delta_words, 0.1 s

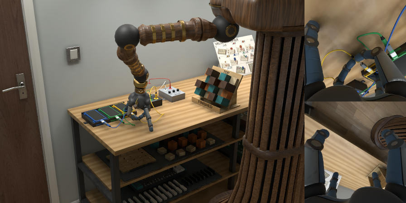R 885 655 2239, 0 100 0, -93 0 -38, 195, tips 0 -110 179, 109 0 179, 0 109 179, -109 0 179. L -88 916 1886, -8 99 11, -82 0 -57, 2, tips 0 11 163, 130 0 169, 0 -11 163, -129 1 170. Base. Camera 938, 0 39 92, 100 1 0

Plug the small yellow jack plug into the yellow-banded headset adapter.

R right 0 tipaway 0t500500500i500500500m500500500r500500500 L down 7 tipaway 0 close 2t500498498i497500503m499504498r501499501 B500500500
